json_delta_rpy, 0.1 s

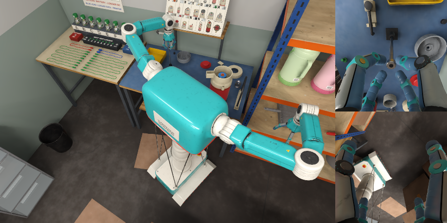R 337 -496 980, 0 -1 -100, -96 -30 0, 126, tips 0 -72 124, 72 0 123, 0 73 123, -73 0 123. L 401 497 1000, -1 0 -100, 39 92 0, 25, tips 0 19 123, 19 0 123, 0 -19 123, -19 0 123. Base. Camera -466 -462 2019, 36 44 -82, 71 -70 -6

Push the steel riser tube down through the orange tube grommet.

{"left": {"position": {"x": -0.1, "y": 0.4, "z": -0.8}, "grip": 0.19}}
